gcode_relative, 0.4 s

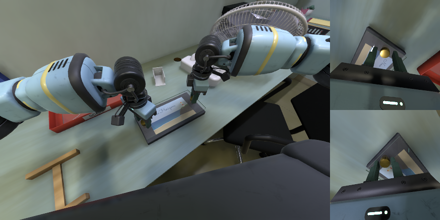R 528 -215 813, 0 0 -100, -97 25 0, 32. L 449 21 814, -1 -1 -100, 77 64 -1, 42. Base. Camera 219 -15 1188, 58 -12 -81, -21 -98 0

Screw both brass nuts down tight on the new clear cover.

T1 G91 G1 X-0.1 Y0.1 Z5.3 A0.0 B0.0 C0.0 S50.3
T2 G91 G1 X0.0 Y0.0 Z5.0 A0.0 B0.0 C0.0 S50.2
